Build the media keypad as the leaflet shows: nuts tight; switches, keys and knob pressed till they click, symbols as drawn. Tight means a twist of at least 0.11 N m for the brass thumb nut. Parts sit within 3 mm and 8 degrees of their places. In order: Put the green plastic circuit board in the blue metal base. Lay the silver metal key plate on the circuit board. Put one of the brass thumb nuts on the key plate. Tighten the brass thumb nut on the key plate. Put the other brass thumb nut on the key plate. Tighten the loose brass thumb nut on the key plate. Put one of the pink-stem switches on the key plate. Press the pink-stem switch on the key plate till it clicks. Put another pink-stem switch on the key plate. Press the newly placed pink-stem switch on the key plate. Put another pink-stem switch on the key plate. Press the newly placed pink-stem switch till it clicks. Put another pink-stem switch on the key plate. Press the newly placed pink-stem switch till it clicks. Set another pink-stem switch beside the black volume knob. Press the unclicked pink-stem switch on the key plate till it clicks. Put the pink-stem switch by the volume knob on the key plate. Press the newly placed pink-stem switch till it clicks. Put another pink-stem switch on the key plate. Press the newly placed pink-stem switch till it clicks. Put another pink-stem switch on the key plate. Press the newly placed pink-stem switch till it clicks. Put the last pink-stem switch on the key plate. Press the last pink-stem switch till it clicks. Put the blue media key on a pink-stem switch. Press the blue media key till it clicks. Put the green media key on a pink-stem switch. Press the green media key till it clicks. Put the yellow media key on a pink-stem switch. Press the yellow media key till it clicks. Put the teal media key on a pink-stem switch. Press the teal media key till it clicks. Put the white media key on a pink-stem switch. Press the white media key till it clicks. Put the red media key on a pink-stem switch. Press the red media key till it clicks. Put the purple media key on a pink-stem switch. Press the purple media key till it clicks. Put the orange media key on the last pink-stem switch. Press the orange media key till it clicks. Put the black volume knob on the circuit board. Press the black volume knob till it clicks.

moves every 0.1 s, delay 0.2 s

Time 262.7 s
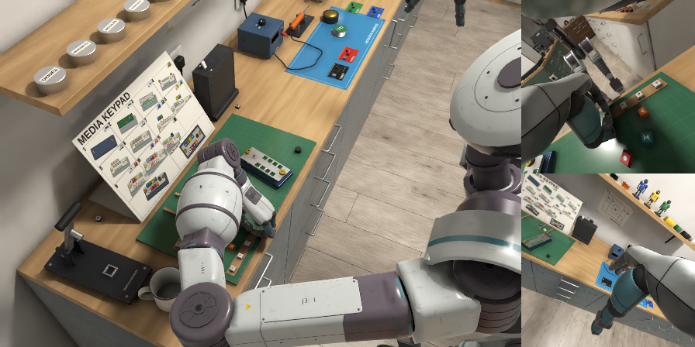C551 R625674537500600500414500552119t521486652i530630654m506630655e748655483 L502771422500600501413499549002t524460633i527429636m508446592e480705329

L500484501t501496499i501504499m500500496
L500475501m500500496e497486501
L502471505499496500500m500500496e497484502
L504472514499488500500e498488504
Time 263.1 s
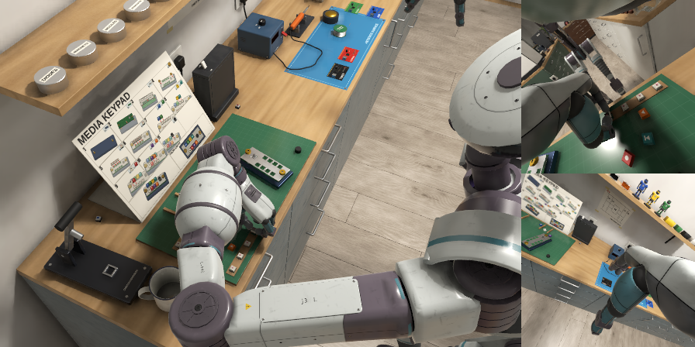C551 R624674537500600500414500552119t521486652i530630654m506630655e748655483 L501768422500600501413499549001t524459633i527429636m509446587e480704329

L506480525500480500500m500499497e499494507
L508491533500473499500e500501508
L510498538500468499500e500505507
L511501540501467500500e500505505
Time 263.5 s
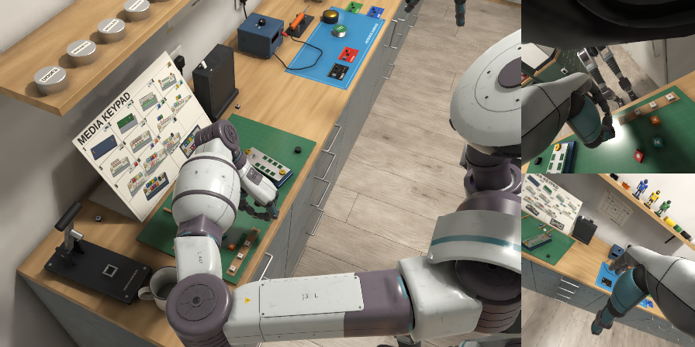C551 R625674537500600500414500552119t521486652i530630654m506630655e748654483 L503756427499600500406499534001t524459634i527429636m509446583e479698331

L510501540501467500500e501504503
L510500539502466500500e501503502
L511500539502466500500e500502501
L511501539502467500500e500501503
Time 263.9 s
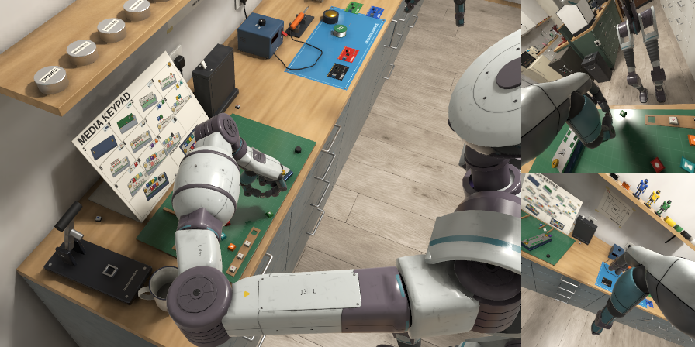C551 R624674537500600500414500552119t521486652i530630654m506630655e748655483 L507756444499600499401499486002t524459634i527429636m509445581e479700335

L510502539502467500500e500498505
L510504537502469500500e500497506
L508509529502476500500e500500505
L505512516503486500500e501504502
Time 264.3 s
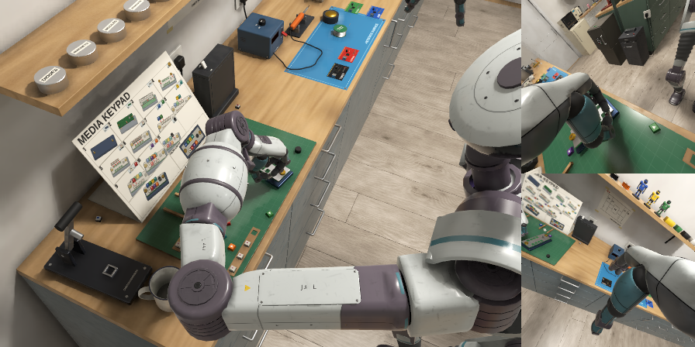C551 R625674537500600500414500552119t521486652i530630654m506630655e748655483 L512756461500600498420499440002t524459634i527429636m509445581e479699338

L502512506
L500507501
hold
hold
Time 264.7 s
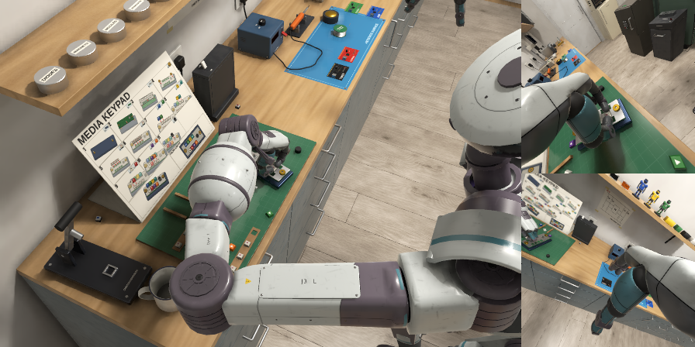C551 R625674537500600500414500552119t521486652i530630654m506630655e748654483 L514760470500600500436500423002t524459634i527429636m509445581e479699341

hold
L500500500
hold
hold
